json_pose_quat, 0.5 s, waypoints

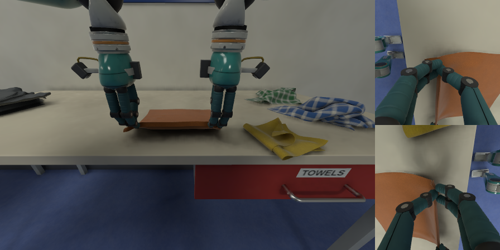R 472 -69 851, 11 2 -99, -99 0 -11, 0, tips 0 -8 146, 12 4 148, -12 4 147. L 474 137 849, 11 1 -99, 99 0 11, 0, tips 0 6 146, 12 1 145, -12 -5 148. Base. Head 0 26. Camera 192 0 975, 90 0 -44, 0 -100 0
{"right": {"position": [0.472, -0.069, 0.851], "rotation": [0.043, -0.707, 0.705, -0.032], "gripper": 0.000, "thumb": [0.000, -0.008, 0.146], "index": [0.012, 0.004, 0.148], "middle": [-0.012, 0.004, 0.147]}, "left": {"position": [0.474, 0.137, 0.849], "rotation": [0.035, 0.707, 0.705, 0.042], "gripper": 0.000, "thumb": [0.000, 0.006, 0.146], "index": [0.012, 0.001, 0.145], "middle": [-0.012, -0.005, 0.148]}, "base": [0.000, 0.000, 0.000], "head": [0.000, 0.451]}

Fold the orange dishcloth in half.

{"right": {"position": [0.407, -0.069, 0.856], "rotation": [0.039, -0.705, 0.708, -0.028], "thumb": [0.000, 0.004, 0.141], "index": [0.012, -0.006, 0.143], "middle": [-0.012, -0.005, 0.143]}, "left": {"position": [0.409, 0.137, 0.854], "rotation": [0.030, 0.710, 0.703, 0.036], "thumb": [0.000, -0.004, 0.141], "index": [0.012, 0.004, 0.144], "middle": [-0.012, 0.006, 0.143]}, "head": [-0.011, 0.448]}
